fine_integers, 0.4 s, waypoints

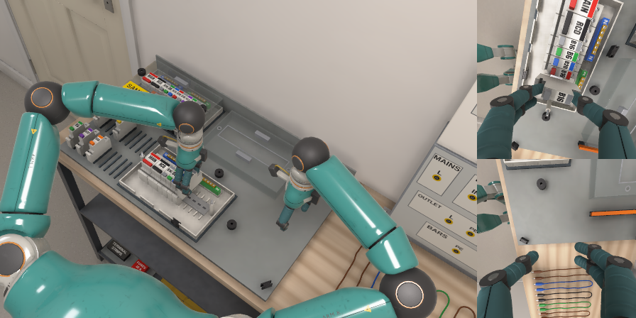R 431 -253 188, 1 0 -100, 96 -28 1, 55, tips 0 -37 146, 12 36 147, -12 36 147. L 470 26 132, 0 1 -100, 100 -4 0, 44, tips 0 29 145, 12 -25 147, -12 -38 147. Base. Camera -137 -274 1126, 57 17 -80, 35 -94 6
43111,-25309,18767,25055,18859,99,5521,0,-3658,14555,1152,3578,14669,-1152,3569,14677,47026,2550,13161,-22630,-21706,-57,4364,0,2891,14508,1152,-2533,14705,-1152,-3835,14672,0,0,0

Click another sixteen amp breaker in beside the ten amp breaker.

43105,-25315,18762,25057,18858,99,5573,0,-3602,14509,1151,3614,14673,-1151,3605,14681,47014,2560,10198,-22633,-21715,-41,2915,0,1572,14116,1152,-316,13950,-1152,-3813,14670,-9,-2,0
